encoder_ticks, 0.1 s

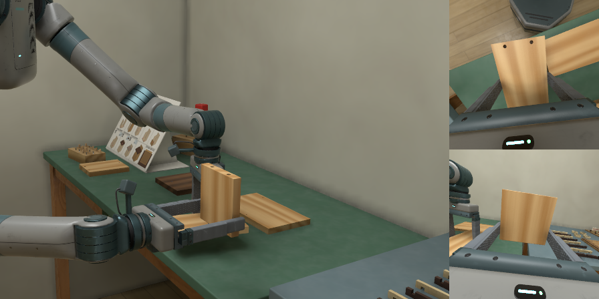R joints -8 18 19 97 105 -45 -83, 597 -364 208, 87 49 0, 49 -87 0, 119. L joints 46 -1 -65 72 41 -95 -103, 576 -81 74, -1 0 -100, -29 96 1, 120. Torso joints 880. Base. Camera 525 -1381 599, 7 97 -25, 100 -7 3
1960,2256,2269,3150,3242,1531,1102,119,2574,2036,1314,2864,2514,962,874,120,880,0,0,2048

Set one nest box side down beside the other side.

1960,2256,2269,3152,3242,1531,1102,109,2604,1936,1333,2649,2482,1053,911,109,880,0,0,2048
